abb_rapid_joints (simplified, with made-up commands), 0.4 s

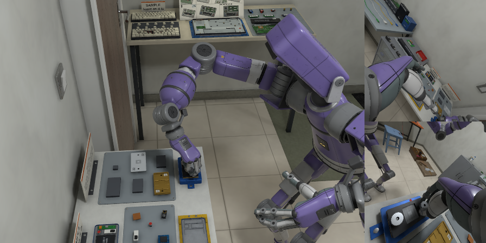R joints 144 49 -121 90 -40 63 102, 509 -174 51, 0 -1 -100, -19 98 -1, 15, tips 15 31 124, 24 61 125, 5 62 124, -10 42 56. L joints 91 50 -3 104 84 -88 88, 547 232 342, 18 -93 -31, -91 -28 31, 96, tips 15 12 123, 21 -106 124, 4 -106 125, -13 -107 122. Torso joints 312. Base. Camera 1032 613 1029, -41 -66 -63, -85 53 -1
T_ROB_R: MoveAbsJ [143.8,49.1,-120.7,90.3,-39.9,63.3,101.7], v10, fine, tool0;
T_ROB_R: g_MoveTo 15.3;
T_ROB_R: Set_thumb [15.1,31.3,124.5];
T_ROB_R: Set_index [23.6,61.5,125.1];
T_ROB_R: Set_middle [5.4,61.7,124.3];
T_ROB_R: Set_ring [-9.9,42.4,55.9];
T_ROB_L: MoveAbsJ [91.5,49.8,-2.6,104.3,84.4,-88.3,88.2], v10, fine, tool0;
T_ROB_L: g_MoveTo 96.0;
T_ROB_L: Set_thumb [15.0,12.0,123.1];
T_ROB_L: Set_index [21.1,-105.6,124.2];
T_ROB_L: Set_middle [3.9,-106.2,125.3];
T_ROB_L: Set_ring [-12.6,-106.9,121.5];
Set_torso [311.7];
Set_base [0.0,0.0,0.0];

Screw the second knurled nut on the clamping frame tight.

T_ROB_R: MoveAbsJ [153.6,55.7,-130.8,105.4,-52.0,40.0,137.7], v200, fine, tool0;
T_ROB_R: g_MoveTo 0.6;
T_ROB_R: Set_thumb [16.5,52.3,117.5];
T_ROB_R: Set_index [22.1,50.9,121.4];
T_ROB_R: Set_middle [5.3,53.8,121.1];
T_ROB_R: Set_ring [-9.9,43.2,55.2];
T_ROB_L: MoveAbsJ [91.5,49.8,-2.7,104.3,84.3,-88.3,88.2], v10, fine, tool0;
Set_base [0.1,-0.1,0.0];
